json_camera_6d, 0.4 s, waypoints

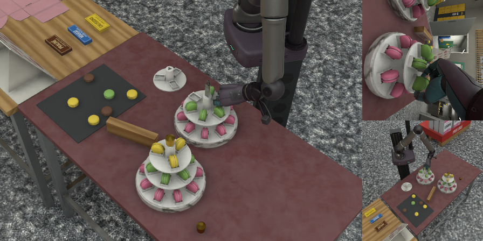R 152 -75 1812, -19 -4 98, -96 20 -18, 27, tips 15 17 125, 14 73 125, 7 45 63, -10 43 56, -22 42 51. Base. Camera 1439, 1 -66 -75
{"arm": {"position": [0.152, -0.075, 1.812], "rotation": [0.188, 0.979, 0.082, -0.963, 0.200, -0.179], "gripper": 0.027, "thumb": [0.015, 0.017, 0.125], "index": [0.014, 0.073, 0.125], "middle": [0.007, 0.045, 0.063], "ring": [-0.010, 0.043, 0.056], "little": [-0.022, 0.042, 0.051]}, "base": [0.000, 0.000, 0.000]}

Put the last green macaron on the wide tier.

{"arm": {"position": [0.152, -0.123, 1.764], "rotation": [0.188, 0.979, 0.082, -0.963, 0.200, -0.179], "gripper": 0.032, "thumb": [0.015, 0.014, 0.125], "index": [0.014, 0.079, 0.125], "middle": [0.007, 0.044, 0.072], "ring": [-0.010, 0.041, 0.061], "little": [-0.021, 0.039, 0.055]}, "base": [0.000, 0.000, 0.000]}
